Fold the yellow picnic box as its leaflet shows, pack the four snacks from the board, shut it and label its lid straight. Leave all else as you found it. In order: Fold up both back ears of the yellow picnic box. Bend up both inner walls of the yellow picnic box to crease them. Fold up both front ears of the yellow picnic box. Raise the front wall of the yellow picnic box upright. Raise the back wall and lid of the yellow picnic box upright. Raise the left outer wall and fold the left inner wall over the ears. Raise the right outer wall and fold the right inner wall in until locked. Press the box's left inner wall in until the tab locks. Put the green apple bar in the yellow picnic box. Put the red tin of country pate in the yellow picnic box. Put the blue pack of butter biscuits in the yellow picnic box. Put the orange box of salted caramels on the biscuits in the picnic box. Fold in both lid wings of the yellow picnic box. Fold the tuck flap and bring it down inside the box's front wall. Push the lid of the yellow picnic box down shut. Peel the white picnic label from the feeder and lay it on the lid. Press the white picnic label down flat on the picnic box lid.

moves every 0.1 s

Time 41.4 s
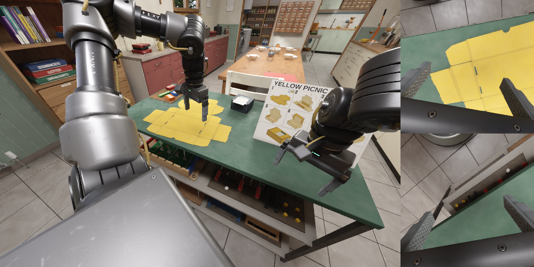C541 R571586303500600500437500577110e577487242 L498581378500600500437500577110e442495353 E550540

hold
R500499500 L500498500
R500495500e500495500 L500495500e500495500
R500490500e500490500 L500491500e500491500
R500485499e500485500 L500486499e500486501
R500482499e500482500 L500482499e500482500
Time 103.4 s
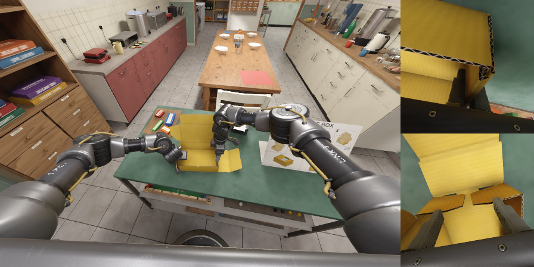C549 R527669360498600501497501400079e570572325 L472680364501587549400499504008e412595317 E502549

hold
R500507497499501499500 L500507501501500499507
R499505496499502500497 L500514501e499503498
R505493495500506501500 L499517500501500499500
R514482496501510502500 L499521500501500500500
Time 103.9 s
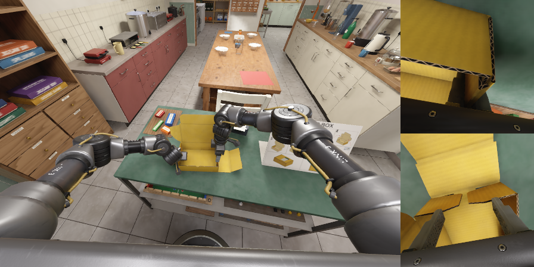C548 R528667359497600501492501400076e572572326 L472682365502586550400500504009e412596318 E502549

R521482500503515503497 L499522500
R522491499504518504500 L500521499
R522499498505519505497 L499521499
R522502500504519505500 L499520499499500500507
R523503500504520504497
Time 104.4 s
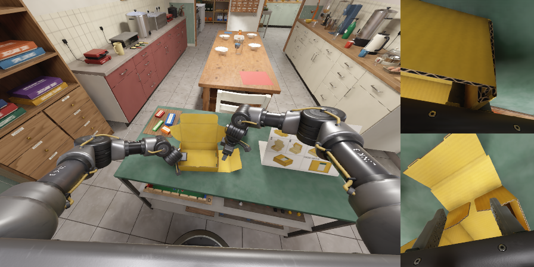C548 R539663357492599511461507408067e592572323 L472684365502586550400500504009e412597318 E502549

R522502500504520504500
R521502500504519504497
R522502501504520504500e526503489
R521504501503520504497
R521503502503520504500 L500518500500500500500
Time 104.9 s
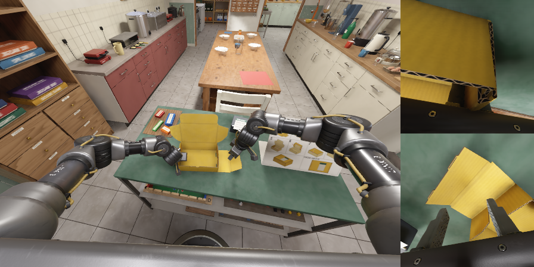C548 R550664356491597521431509428061e606575317 L472684365502587550400500504009e412597318 E502549

R520504502502520503497
R519504503501520503500
R519506503500521503497
R519506504500521503500
R518507504500520503497
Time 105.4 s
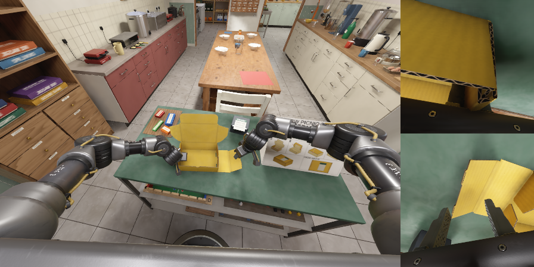C548 R560665356494596526410506457052e614578312 L472684365502587550400500504009e412597318 E502549

R518507505500520503500
R517507506499521503497
R517508505498521502500e504502497
R516510505499520502497e503503497
R515515505499519502500
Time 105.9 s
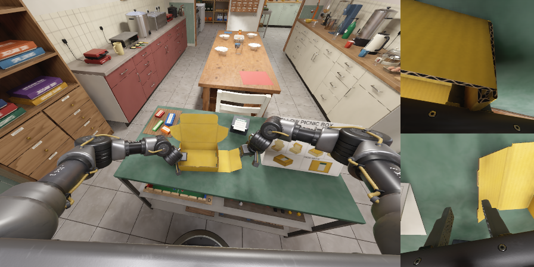C548 R569668357499596526400502491046e617580309 L472684365502587549400500504009e412597318 E502549

R509530504499515502497
R504542504499510501500
R500533503499505501497
R498515503500501501497
R495505503500499501497 L500517500
